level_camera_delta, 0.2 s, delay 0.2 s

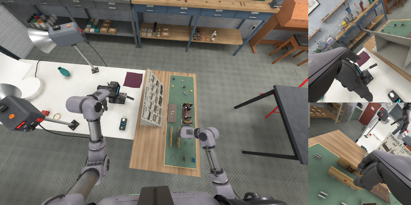R 209 807 47, -5 100 2, -99 -5 12, 20, tips 15 29 125, 22 64 125, 5 64 125, -11 40 66, -27 38 60. L -285 620 251, 0 100 0, -29 0 -96, 96, tips 15 12 123, 26 -105 124, 5 -106 125, -16 -106 122, -40 -102 103. Base. Head -3 69. Camera 939, 0 93 36, 100 0 0

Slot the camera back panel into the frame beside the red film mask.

R494527492499488501501t500500499i500500500m500500500r500500499l500500500 L500500500
